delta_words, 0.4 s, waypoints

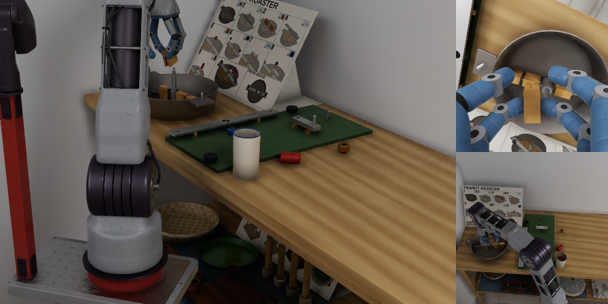R -153 485 1825, 9 99 -7, -85 11 52, 34, tips 18 -25 146, 18 25 146, -18 14 144, -18 -14 144. Camera 656, 1 38 92, 100 -2 0

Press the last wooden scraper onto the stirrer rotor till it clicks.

R left 24 down 29 away 71 tipnear 7 ccw 43 tipleft 3 open 1t500500500i500500500m500483492r500517492
